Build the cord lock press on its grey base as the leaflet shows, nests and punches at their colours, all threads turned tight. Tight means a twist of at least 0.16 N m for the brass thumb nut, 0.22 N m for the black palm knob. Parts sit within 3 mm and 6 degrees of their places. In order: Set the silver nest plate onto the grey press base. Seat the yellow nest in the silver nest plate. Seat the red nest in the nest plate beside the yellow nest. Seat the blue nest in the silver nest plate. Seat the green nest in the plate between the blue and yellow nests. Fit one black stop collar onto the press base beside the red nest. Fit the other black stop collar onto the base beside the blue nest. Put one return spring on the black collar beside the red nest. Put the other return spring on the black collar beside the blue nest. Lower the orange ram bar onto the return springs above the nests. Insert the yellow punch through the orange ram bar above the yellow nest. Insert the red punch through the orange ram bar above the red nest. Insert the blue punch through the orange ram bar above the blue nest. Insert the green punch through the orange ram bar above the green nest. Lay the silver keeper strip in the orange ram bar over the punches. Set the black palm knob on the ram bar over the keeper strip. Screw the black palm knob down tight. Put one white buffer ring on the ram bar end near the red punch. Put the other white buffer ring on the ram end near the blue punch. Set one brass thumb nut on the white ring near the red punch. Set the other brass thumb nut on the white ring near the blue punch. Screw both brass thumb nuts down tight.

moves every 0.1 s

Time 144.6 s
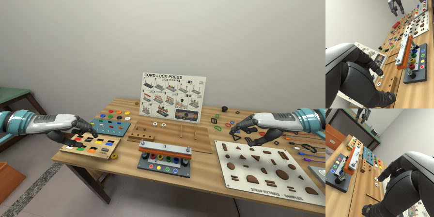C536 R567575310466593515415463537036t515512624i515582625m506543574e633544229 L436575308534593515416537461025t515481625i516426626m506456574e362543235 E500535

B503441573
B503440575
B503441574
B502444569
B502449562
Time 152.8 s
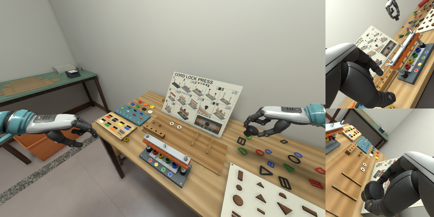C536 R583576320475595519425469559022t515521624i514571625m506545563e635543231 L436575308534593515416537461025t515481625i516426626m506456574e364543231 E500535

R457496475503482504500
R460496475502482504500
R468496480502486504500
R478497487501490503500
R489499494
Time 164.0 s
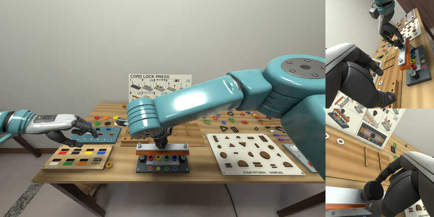C536 R500587316499600501562500579022t514521624i519570626m506545562e555522296 L436575308534593515416537461025t515481625i516426626m506456574e364543231 E500535

R499501499499558500500
R499501499499557500500t509529491e469513498
R499501499499548499500e474506496
R500501499499528499500
hold
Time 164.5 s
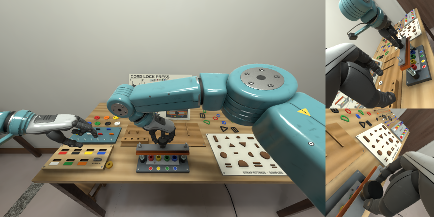C536 R500587316500600501600500506022t518521624i519570626m506545562e542527296 L436575308534593515416537461025t515481625i516426626m506456574e364543231 E500535

hold
hold
Rt503518496i500483496
Rt500503500i499497500
Rt500499500i500501500
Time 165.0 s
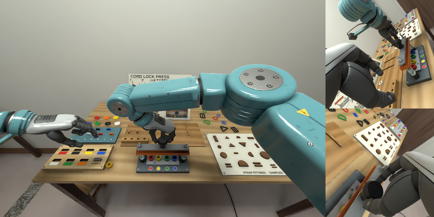C536 R500587316500600501600500505023t518520624i518571626m506545562e542527295 L436575308534593515416537461025t515481625i516426626m506456574e364543231 E500535

R500501500499497500500t500499500i501501500
R500501500499478500500t500499500i501502500
R500501501499457500500t501498500i501503500e520498504
R500500501500446500500t500495500i500506500m500499503e526489502
R500500502500444500500t498496500i498505500m500499506e532478498
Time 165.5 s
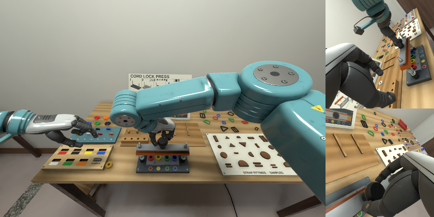C536 R500587316499600500584500554029t518516625i519575626m506545563e549524296 L436575308534593515416537461025t515481625i516426626m506456574e364543231 E500535

R499499501500444500500t497498500i497503500
R499500500500444500500t498501500m500500506
R499500501500444500500m500500506e546497497
R499500501500445500500t499501500m500499505
R499499500500445500500t499501500m500499503
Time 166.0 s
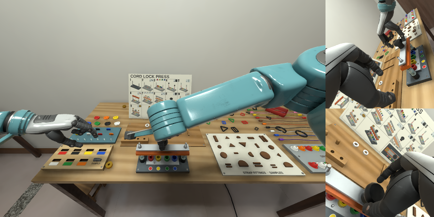C536 R499587317500600500508500600032t516514625i516578626m506544572e571519294 L436575308534593515416537461025t515481625i516426626m506456574e364543231 E500535

R499500500500445500500e549509491
R500501501500448500500
R500501501499451500500e528504491
R499500501499456500500e518500493
R498499501500460501500
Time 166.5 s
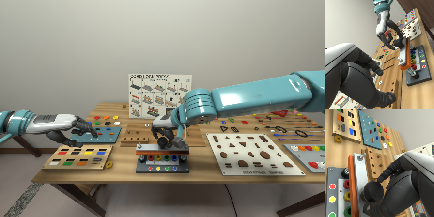C536 R499587317501600500419501558031t515515625i516578626m506543574e589522290 L436575308534593515416537461025t515481625i516426626m506456574e364543231 E500535

R499499500500462501500
R500500500500461500500
R500501501500459500500
R499501499500456500500e486529511
R499501498500451500500
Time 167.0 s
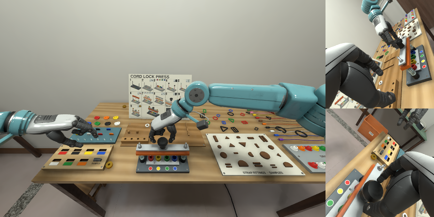C536 R499587317500600499401500489030t515515625i516578626m506543574e587535294 L436575308534593515416537461025t515481625i516426626m506456574e364543231 E500535

R499500499501447500500e463518514
R500500499500444500500
R500500499500444500500
R500501499501444500500e444501506
R501501499501447499500
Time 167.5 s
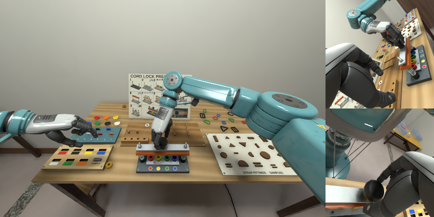C536 R499587316499600499455499411030t515515625i516578626m506543574e564542299 L436575308534593515416537461025t515481625i516426626m506456574e364543231 E500535

R501499499501466499500
hold
R501500501501498499500
hold
hold
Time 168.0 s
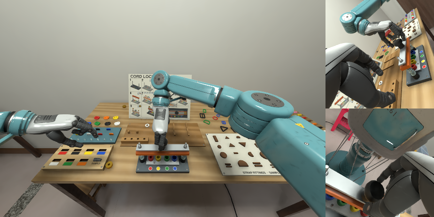C536 R499587316500600499484499401030t515515625i516578626m506543574e555541299 L436575308534593515416537461025t515481625i516426626m506456574e364543231 E500535

R500501500501503499500t500503500i499497500
R500501500501506500500t500509500i499491500
R500500500500510500500t500502500i500497500
R500500500500516500500t500509498i501491498m500500499
R500500500500530500500t502518496i503482495m500500497e531499500
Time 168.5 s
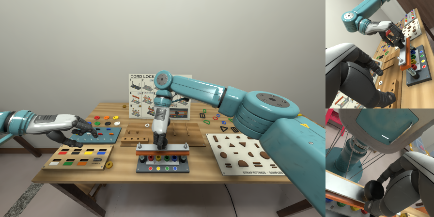C536 R499587316500600500469500405023t514519624i515573626m506543574e559542300 L436575308534593515416537461025t515481625i516426626m506456574e364543231 E500535

R500500501500545500500t503529491i503473491
R500500501500552501500m500500497e553495493
R500499500500554501500t504529492i503473492m500500497
R500499500500554501500m500500497
R499499501499553501500m500500497e537477485
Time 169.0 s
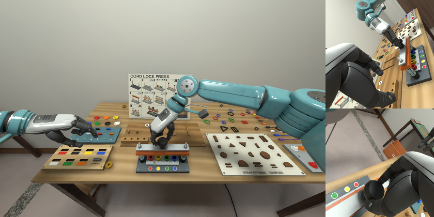C536 R499587316501600501406501465020t514521624i514570625m507543569e583538296 L436575308534593515416537461025t515481625i516426626m506456574e364543231 E500535

R499499501499548501500e523465486
R499499500500542501500t504529491m500500497
R499499500500539501500
R499499500499538501500t504528492i504476492m500500497e495462490
R499500500499537501500e491478496
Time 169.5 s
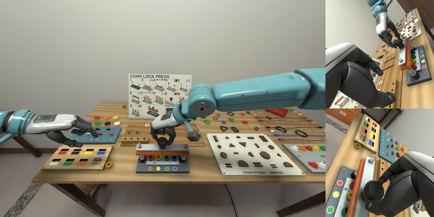C536 R499587316500600500409500541021t514521624i514570625m507543565e589519289 L436575308534593515416537461025t515481625i516426626m506456574e364543231 E500535

R499500500500538500500e494502504
R499500501500545500500m500501499e487512510 Le500503500
R499500501500552500500
R499500501501555500500
R499500501501555500500e452492509
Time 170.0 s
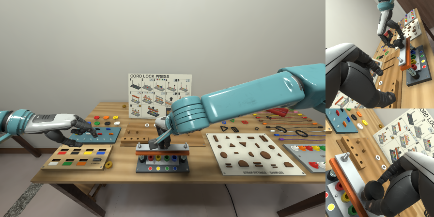C536 R500587316500600499470500595021t513521624i514570625m507544563e579519293 L436574307534593515416537461025t515481625i516426626m506456574e364543231 E500535

R499500501500555500500
R499500501500555499500
R500500500500555499500e451504504
R500500500500555499500
R499500500500555499500e463525505
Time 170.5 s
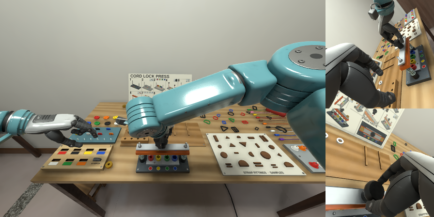C536 R500586316499600500563501578021t513521624i514570625m507544563e555518295 L436574307534593515416537461025t515481625i516426626m506456574e364543231 E500535

R499500499500555499500
R500501499500555499500t506528492m500501500e469520500
R500500499500549499500e475505496
R500500499499529499500
R500500499499510499500
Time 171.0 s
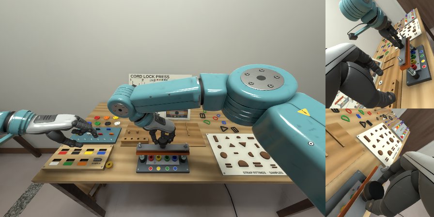C536 R500587316499600501600501506022t514521624i514570625m507545563e542527295 L436575308534593515416537461025t515481625i516426626m506456574e364543231 E500535

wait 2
R501501500t504519496i503484496
Rt501505499i501496499
Rt500499500i500501500
R500500500499497500500t500499500i500501500
R500500500499478500500t500499500i500502500
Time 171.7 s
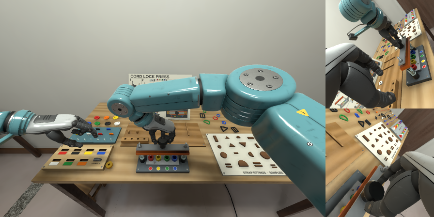C536 R500587316500600501600500510025t514518624i514572625m507545563e542527295 L436575308534593515416537461025t515481625i516426626m506456574e364543231 E500535

R500501501499457499500t500499500i500502500e520496503
R500500501500446499500t501495500i500506500m500499503
R500500501500444500500m500499506e531481499
R500499501500444500500
R499499501500444500500t501500500i501501500m500500506e543486497
